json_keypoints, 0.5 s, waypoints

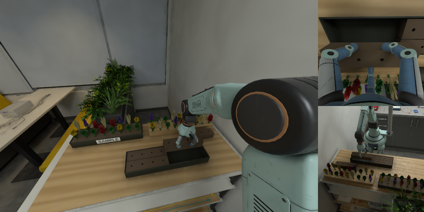R 440 -34 136, 0 0 -100, 52 86 0, 71, tips 0 -43 146, 35 17 146, -42 24 147. Base. Camera 60 192 660, 83 -16 -54, -19 -98 0
{"arm": {"points": [439.6, -34.2, 255.6, 416.4, -72.5, 135.4, 463.4, 5.1, 135.8], "thumb": [0.0, -43.4, 146.2], "index": [35.1, 16.7, 145.6], "middle": [-41.6, 23.9, 146.5]}, "base": [0.0, 0.0, 0.000]}

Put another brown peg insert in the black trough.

{"arm": {"points": [432.5, -45.9, 246.3, 411.8, -78.9, 126.6, 451.2, -13.6, 126.1], "thumb": [0.0, -39.0, 145.5], "index": [27.1, 17.7, 144.6], "middle": [-29.4, 17.1, 144.8]}, "base": [0.1, 0.1, 0.000]}
